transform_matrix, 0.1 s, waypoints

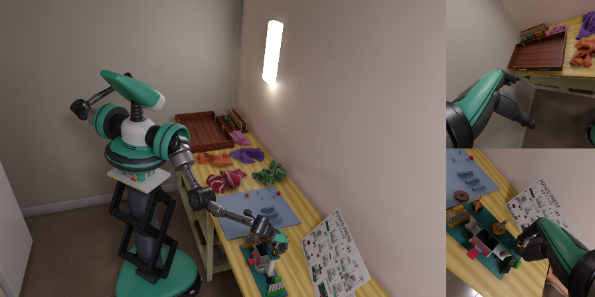R -86 -791 1043, 0 0 -100, 88 -47 0, 5, tips 15 38 125, 21 54 126, 4 63 125, -13 56 122, -28 54 110. L 394 314 1250, 0 0 -100, -100 0 0, 96, tips 15 12 123, 21 -106 124, 4 -106 125, -13 -107 122, -28 -104 102. Base. Camera -960 -1010 2044, 75 41 -52, 50 -86 4
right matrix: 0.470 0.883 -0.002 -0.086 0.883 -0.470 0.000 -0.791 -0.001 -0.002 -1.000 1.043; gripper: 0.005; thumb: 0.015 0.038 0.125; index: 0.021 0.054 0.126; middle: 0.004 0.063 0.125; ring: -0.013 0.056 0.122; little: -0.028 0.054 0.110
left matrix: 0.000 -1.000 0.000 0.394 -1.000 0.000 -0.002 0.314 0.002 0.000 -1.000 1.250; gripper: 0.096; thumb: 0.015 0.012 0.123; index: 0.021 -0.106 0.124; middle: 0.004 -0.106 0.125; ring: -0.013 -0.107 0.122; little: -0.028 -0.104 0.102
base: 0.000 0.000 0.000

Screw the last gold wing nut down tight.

right matrix: 0.606 0.795 -0.002 -0.085 0.795 -0.606 0.001 -0.791 0.000 -0.002 -1.000 1.042; gripper: 0.000; thumb: 0.018 0.064 0.113; index: 0.020 0.037 0.119; middle: 0.004 0.056 0.123; ring: -0.012 0.052 0.121
left matrix: 0.000 -1.000 0.000 0.394 -1.000 0.000 0.000 0.314 0.000 0.000 -1.000 1.250
base: 0.000 0.000 0.001
